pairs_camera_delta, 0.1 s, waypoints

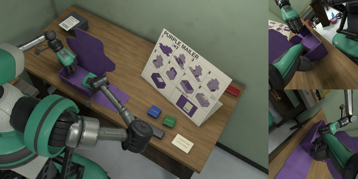R -205 -6 1480, 22 24 95, -88 -38 29, 4, tips 16 40 122, 21 58 124, 4 61 125, -12 60 122, -28 62 110. L -361 -102 1588, 1 54 84, -75 -55 36, 5, tips 16 -38 123, 21 -59 126, 4 -58 125, -12 -55 122, -27 -56 109. Base. Camera 2103, 0 -54 -84

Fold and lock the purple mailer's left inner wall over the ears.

R: position x=+0 y=-1 z=+0 grip=-3 thumb thumb_x=+0 thumb_y=+5 thumb_z=-3 index index_x=+0 index_y=-4 index_z=-1 middle middle_x=+0 middle_y=-3 middle_z=-1 ring ring_x=+0 ring_y=-3 ring_z=+0 little little_x=+0 little_y=-3 little_z=+0 | L: position x=+0 y=+0 z=+1 rotation rx=-0.2 ry=+0.0 rz=+0.5 grip=-5 thumb thumb_x=+0 thumb_y=-7 thumb_z=-2 index index_x=+0 index_y=+6 index_z=-1 middle middle_x=+0 middle_y=+1 middle_z=+0 ring ring_x=-1 ring_y=+2 ring_z=-1 little little_x=+0 little_y=-1 little_z=+0 | base forward=+0 left=+1 turn_left=+0.0
